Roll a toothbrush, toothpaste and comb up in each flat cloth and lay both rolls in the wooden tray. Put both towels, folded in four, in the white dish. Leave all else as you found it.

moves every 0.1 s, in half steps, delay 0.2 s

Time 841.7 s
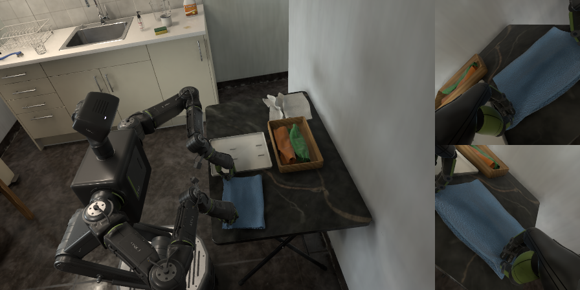C541 R473751424500600500598500518001t516539623i523556625m506556625r490543556l478542551e439695342 L474750478500600500401500511000t516455622i524448624m507446625r490457556l478458551e438693557

Rt500505498i499498499m500498498r500499502l500499501 Lt500498499i499500500m499502499r500501502l500501501
Rt500496500i500505500m500505500r500499504l501499503 Lt499509501i500493501m500494500r500502506l501501502
Rt499489502i500510501m500510501r500496507l501497506 Lt499516502i501489501m500489500l501502507
Rt499488502i501511501m500510501r500498508l501498507 Lt499517502i501488501m500488501l500502505
Ri500507501m500506501 Li500492501r500500502l500501503
Ri500502500 Lt500504500r500500502l500500502
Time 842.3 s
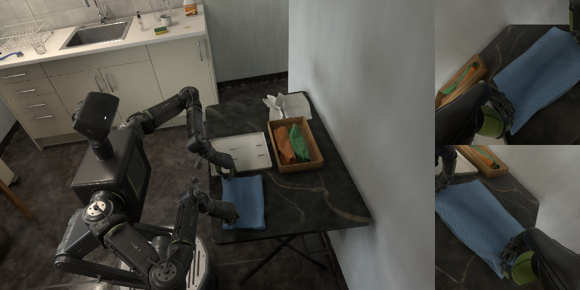C541 R473751423500600500598500518014t515533624i523562625m506563625r490540561l479540555e439695342 L474750478500600500401500511011t515465624i524440625m506438625r490459561l479460555e438693557

Rl500500501 Lt500501500r500500502
Rr500500501 Lr500500502
Lr500500502l500500501
Lr500500502
hold
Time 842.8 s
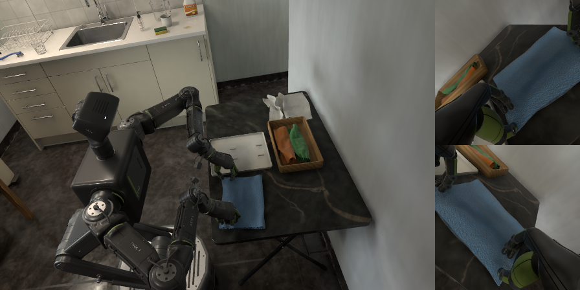C541 R473751423500600500598500518025t515527625i523566625m506566625r490540566l479539559e439695342 L474750478500600500401500511024t515473624i524434626m506433625r490459565l478460559e438693557

Ll501500501
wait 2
R497492500 L497492500
R497484500 L497484500
R500474500 L500472500
R500464500 L500464500
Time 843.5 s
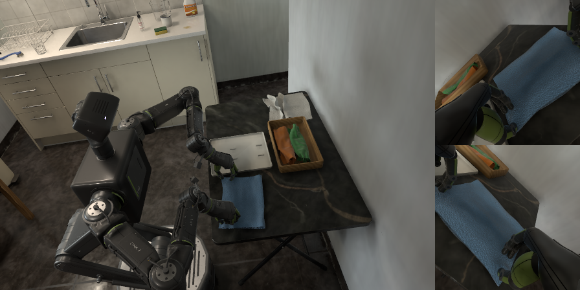C541 R473749424500600500598500518025t515527625i523566625m506566625r490540566l479539559e439694342 L474749478500600500401500511024t515473624i524434626m506433625r490459566l479460560e438693557

R497456500 L497456500
R497456500 L497456500
R497472500 L499472499
L500490500
